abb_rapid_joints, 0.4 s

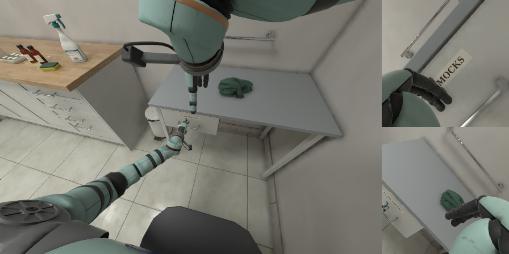R joints 143 35 -89 107 -112 94 -107, 399 72 526, 0 0 -100, 100 0 0, 81, tips 13 -10 103, 18 89 104, 3 90 105. L joints 28 23 -35 73 -48 -36 103, 619 188 91, 64 0 -77, -77 0 -64, 40, tips 13 -13 105, 18 -66 105, 4 -66 105. Torso joints 213. Base. Head 14 43. Camera 156 21 719, 59 18 -79, 24 -97 -4
T_ROB_R: MoveAbsJ [143.2,35.2,-89.5,106.9,-112.3,94.4,-107.0], vmax, fine, tool0;
T_ROB_R: g_MoveTo 80.6;
T_ROB_R: Set_thumb [12.6,-10.3,103.3];
T_ROB_R: Set_index [17.8,89.0,104.3];
T_ROB_R: Set_middle [3.4,89.6,105.3];
T_ROB_L: MoveAbsJ [28.0,23.3,-34.8,73.1,-47.6,-35.6,103.3], vmax, fine, tool0;
T_ROB_L: g_MoveTo 40.0;
T_ROB_L: Set_thumb [12.7,-13.2,104.6];
T_ROB_L: Set_index [17.7,-65.7,105.2];
T_ROB_L: Set_middle [3.6,-66.0,104.9];
Set_torso [213.2];
Set_base [0.0,0.0,0.0];
Set_head [14.2,42.9];

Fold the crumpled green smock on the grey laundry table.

T_ROB_L: MoveAbsJ [29.2,22.2,-34.7,69.3,-51.5,-34.1,106.4], vmax, fine, tool0;
T_ROB_L: g_MoveTo 40.1;
T_ROB_L: Set_thumb [12.8,-13.1,104.6];
T_ROB_L: Set_index [17.7,-64.9,105.6];
T_ROB_L: Set_middle [3.6,-65.6,105.1];
Set_base [0.1,0.0,0.0];
